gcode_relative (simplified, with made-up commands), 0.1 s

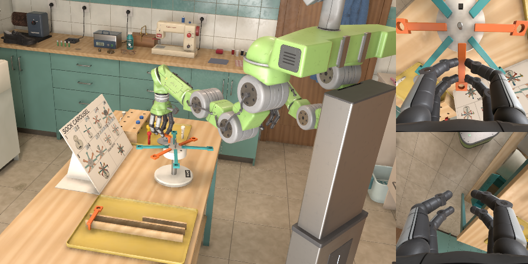R 448 -300 1053, 0 0 -100, 26 97 0, 34, tips 18 -25 146, 18 25 146, -18 25 146, -18 -24 147. L 642 147 1051, -2 -1 -100, -16 99 -1, 7, tips 18 11 145, 18 -12 146, -18 -12 146, -18 11 145. Base. Camera -637 1083 1809, 67 -60 -43, -64 -76 7

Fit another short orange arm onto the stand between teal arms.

T1 G91 G1 X0.0 Y0.0 Z0.0 A0.0 B0.0 C0.0 S33.9
T2 G91 G1 X1.1 Y-1.2 Z-4.9 A0.0 B0.0 C0.0 S0.0
